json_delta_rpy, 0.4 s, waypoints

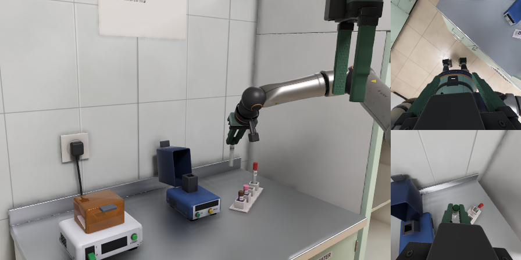R 450 -615 209, 23 -66 -71, -94 -33 -1, 15. L 281 -35 445, 0 0 -100, 0 -100 0, 80. Camera 442 495 494, 12 -97 -22, -99 -13 3

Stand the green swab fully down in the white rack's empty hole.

{"right": {"position": {"x": -62.9, "y": -39.7, "z": -30.6}, "rotation": {"roll": -0.1, "pitch": 0.3, "yaw": -10.2}, "grip": 0.16}, "left": {"position": {"x": 0.4, "y": 0.0, "z": -0.1}}}
